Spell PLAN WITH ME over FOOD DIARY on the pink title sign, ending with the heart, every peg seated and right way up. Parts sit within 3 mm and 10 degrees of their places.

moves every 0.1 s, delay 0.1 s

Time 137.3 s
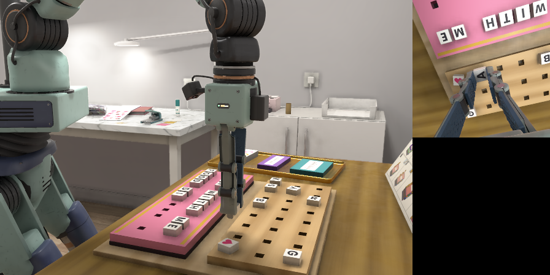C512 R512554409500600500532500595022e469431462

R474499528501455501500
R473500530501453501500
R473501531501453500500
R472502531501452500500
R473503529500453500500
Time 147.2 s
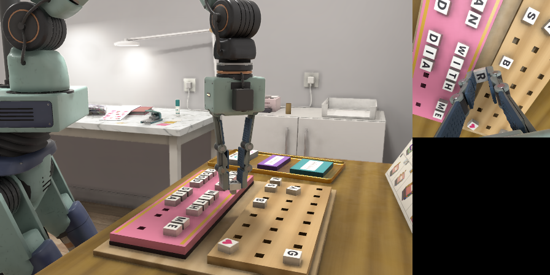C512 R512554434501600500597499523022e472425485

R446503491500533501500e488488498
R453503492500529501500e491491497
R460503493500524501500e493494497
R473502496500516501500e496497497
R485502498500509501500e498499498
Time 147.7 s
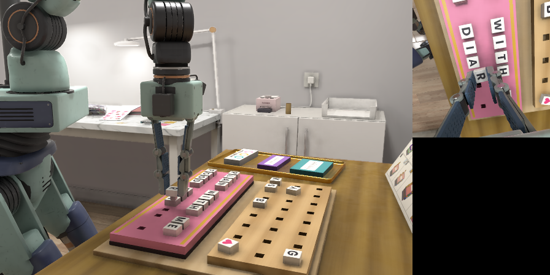C512 R486556430500600500595500469022e466419483

R494501499e501501500
R499500499500501500500e501501501
hold
hold
hold
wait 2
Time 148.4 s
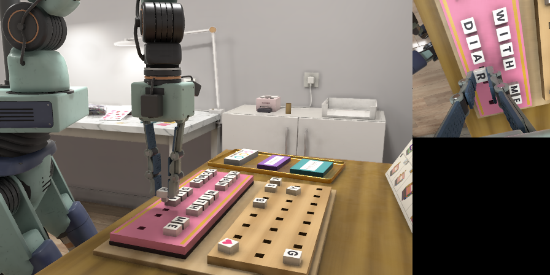C512 R484556430500600500593500463022e465418483

R501500501
hold
hold
hold
R500505499
R500510498
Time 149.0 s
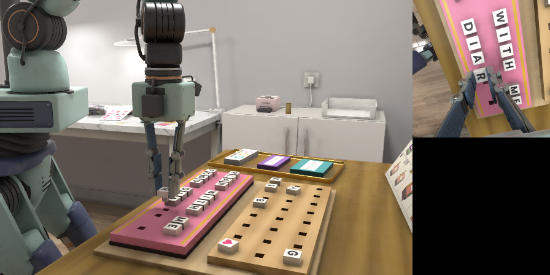C512 R484556430500600500593500463022e465418483

R500511499
R500509500
R500509500
R500509500
R500511500
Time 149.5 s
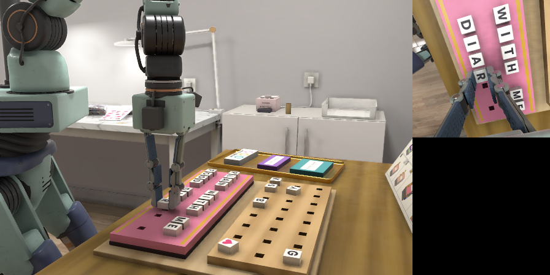C512 R484561429500600500593500463022e468421481

R500512500
R500514500
R500518500
R500519500
hold
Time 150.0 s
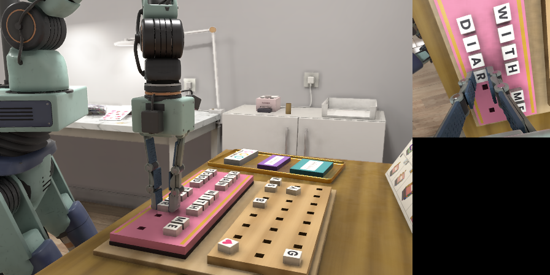C512 R484562429501600500593499463022e469422479

hold
R500510500
R500502500
R500500500
hold
hold
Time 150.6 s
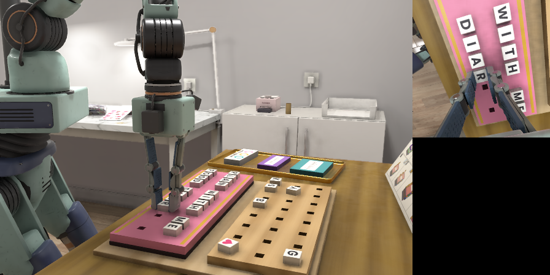C512 R484562429500600500593500463022e468422480

R500500500500500500510
R500500500500500500509
hold
hold
hold
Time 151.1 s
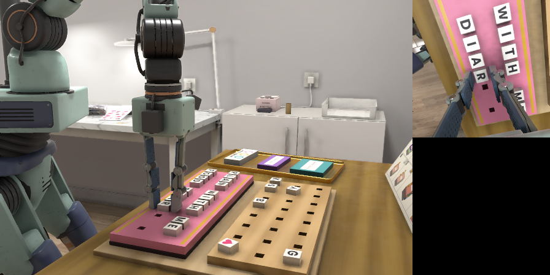C512 R484562429500600500593500463031e468422480

hold
R500495500
R500489500
R502487501
R506488503
R516491507500502500500
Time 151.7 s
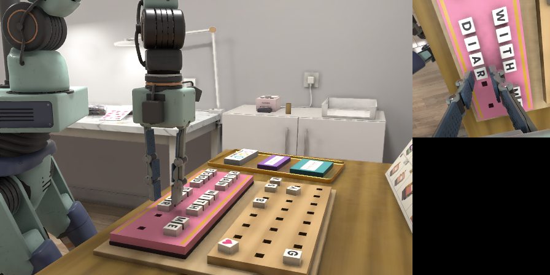C512 R485558430500600500593500463031e466420482

R527494512500504500500
R538497516500505501500
R547499520500505501500
R551501522500506500500
R552501522500507499500
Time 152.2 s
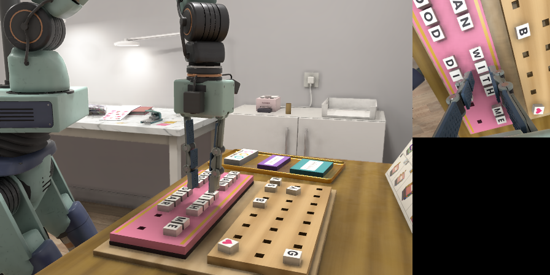C512 R505555438499600500590501456031e471423491

R552501522500507499500
R553502523500506499500
R553504523500506500500e518527516
R551506521500506500500e518529513
R545507519500506499500e515527508
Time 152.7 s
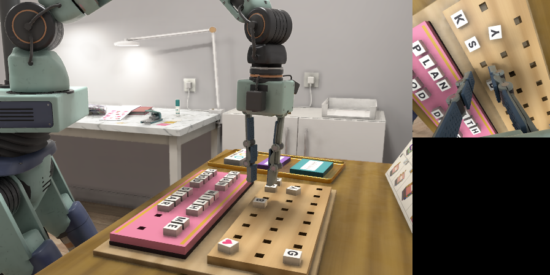C512 R531556449499600500584501446031e481436501

R537506516500505498500
R524504510500503499500
R514502505
R506502502
hold
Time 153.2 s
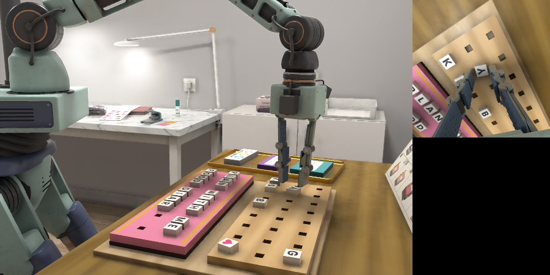C512 R548559457499600500580501440031e487447503

hold
hold
R500506500
R500512500
R500512500
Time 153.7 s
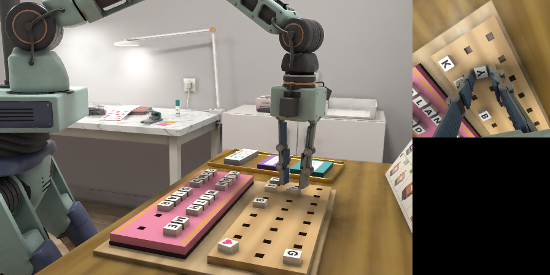C512 R548561457500600500580500440031e487448503

R500508500
R500504500500500499500
hold
hold
R500500500500500500483
